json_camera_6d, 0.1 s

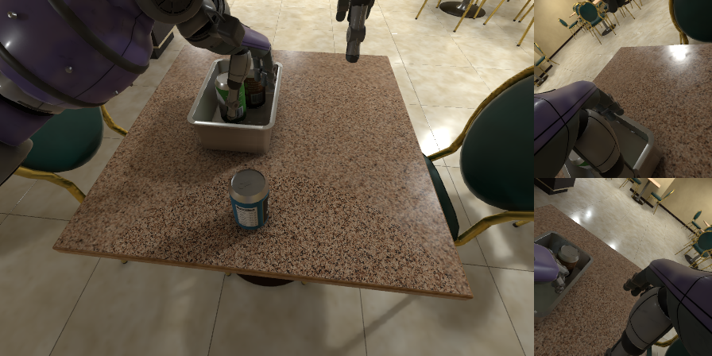R 109 -196 323, 0 60 80, 11 -80 59, 96, tips 15 -12 123, 21 106 124, 4 106 125, -13 107 122. L -27 -145 430, 0 58 81, -58 66 -47, 92, tips 15 7 124, 21 -100 125, 4 -100 125, -12 -101 122. Camera 428, 0 -59 -80
{"right": {"position": [0.109, -0.196, 0.323], "rotation": [-0.994, -0.092, 0.067, 0.113, -0.798, 0.592], "gripper": 0.096, "thumb": [0.015, -0.012, 0.123], "index": [0.021, 0.106, 0.124], "middle": [0.004, 0.106, 0.125], "ring": [-0.013, 0.107, 0.122]}, "left": {"position": [-0.027, -0.145, 0.430], "rotation": [0.813, 0.471, -0.342, -0.582, 0.662, -0.473], "gripper": 0.092, "thumb": [0.015, 0.007, 0.124], "index": [0.021, -0.100, 0.125], "middle": [0.004, -0.100, 0.125], "ring": [-0.012, -0.101, 0.122]}}

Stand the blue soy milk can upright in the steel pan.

{"right": {"position": [0.109, -0.196, 0.323], "rotation": [-0.994, -0.092, 0.067, 0.114, -0.799, 0.591], "gripper": 0.096, "thumb": [0.015, -0.012, 0.123], "index": [0.021, 0.106, 0.124], "middle": [0.004, 0.106, 0.125], "ring": [-0.013, 0.107, 0.122]}, "left": {"position": [-0.026, -0.096, 0.400], "rotation": [0.708, 0.565, -0.424, -0.706, 0.570, -0.419], "gripper": 0.092, "thumb": [0.015, 0.006, 0.124], "index": [0.021, -0.100, 0.125], "middle": [0.004, -0.100, 0.125], "ring": [-0.012, -0.100, 0.122]}}
